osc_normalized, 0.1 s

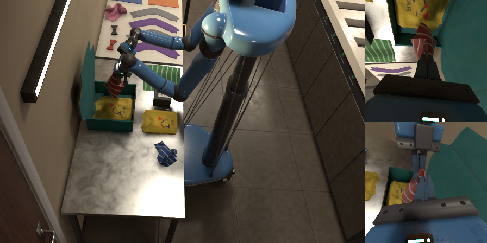R 557 125 313, 12 94 -32, 79 11 61, 2. L 542 176 277, 36 -29 -89, 91 31 27, 7. Base. Camera 52 1448 1653, 4 -62 -79, -96 -23 13

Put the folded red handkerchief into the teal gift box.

[0.000, -0.010, -0.011, 0.091, -0.004, 0.014, 1.00, -0.004, -0.004, 0.008, 0.090, 0.013, 0.011, 0.92, 0.000, 0.000, 0.000]
